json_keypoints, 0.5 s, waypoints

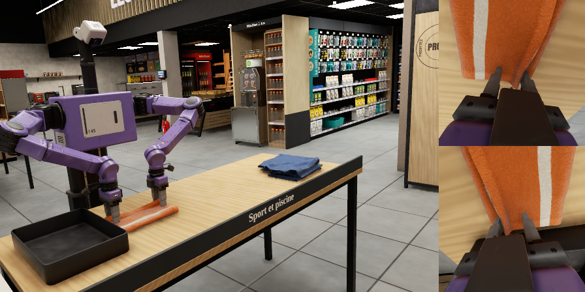R 376 -134 835, -2 0 -100, 100 -2 -2, 44. L 383 87 835, -1 0 -100, -100 2 1, 44. Base. Camera 1599 -706 1361, -70 68 -20, 71 71 -7
{"right": {"points": [378.5, -134.1, 955.1, 344.2, -133.1, 835.7, 408.2, -134.2, 834.5]}, "left": {"points": [384.4, 86.6, 955.0, 350.7, 87.2, 835.5, 414.8, 86.0, 834.6]}, "base": [0.0, 0.0, 0.000]}

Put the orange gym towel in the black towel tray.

{"right": {"points": [328.3, -133.7, 960.5, 288.0, -132.5, 843.0, 351.8, -133.5, 838.6]}, "left": {"points": [334.9, 88.1, 960.5, 294.0, 88.6, 843.2, 357.9, 87.4, 838.5]}}
